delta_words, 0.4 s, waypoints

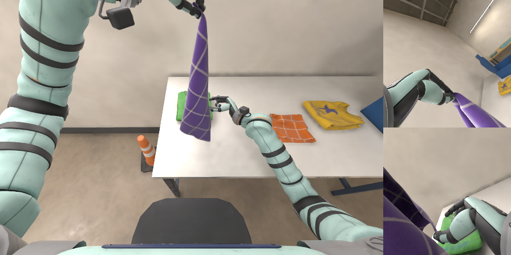R 78 375 384, -95 21 23, 24 0 97, 25, tips 13 13 105, 13 65 105, 6 37 62. L 13 73 339, 61 71 36, -61 71 -35, 0, tips 12 -34 105, 14 -45 106, 5 -38 53. Base. Head 0 48. Camera 564, 0 82 58, 100 0 0

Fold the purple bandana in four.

R left 1 open 1t499500500i500500500m500500500 L left 1t503475489i505526488m500500500 B500500500
